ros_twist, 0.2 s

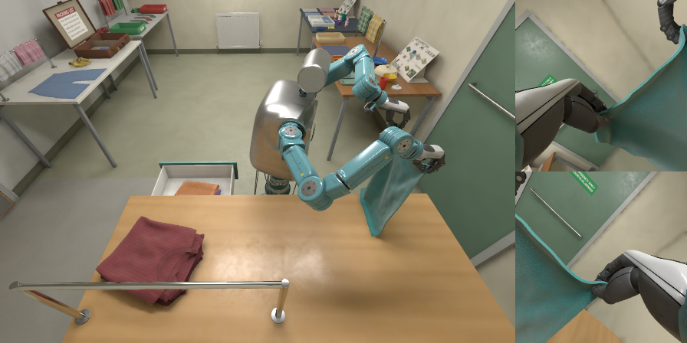R 555 -323 1224, 35 13 -93, 87 31 38, 0, tips 17 42 123, 20 56 124, 4 52 122. L 485 -104 1233, 37 3 -93, -92 -9 -37, 0, tips 15 -40 123, 21 -54 125, 4 -54 124. Base. Camera 176 -1023 1793, -21 66 -72, 96 29 -1

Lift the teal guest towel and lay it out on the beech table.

right_twist: {linear: {x: 0.044, y: 0.012, z: -0.041}, angular: {x: -0.02, y: 0.02, z: 0.00}}
right_gripper: {position: 0.000}
right_thumb: {thumb_x: 0.000, thumb_y: 0.000, thumb_z: 0.000}
right_index: {index_x: 0.000, index_y: 0.000, index_z: 0.000}
right_middle: {middle_x: 0.000, middle_y: 0.000, middle_z: 0.000}
left_twist: {linear: {x: 0.047, y: 0.013, z: -0.040}, angular: {x: 0.00, y: 0.04, z: 0.00}}
left_gripper: {position: 0.000}
left_thumb: {thumb_x: 0.000, thumb_y: 0.000, thumb_z: 0.000}
left_index: {index_x: 0.000, index_y: 0.000, index_z: 0.000}
left_middle: {middle_x: 0.000, middle_y: 0.000, middle_z: 0.000}
cmd_vel: {linear: {x: 0.000, y: 0.000}, angular: {z: 0.00}}
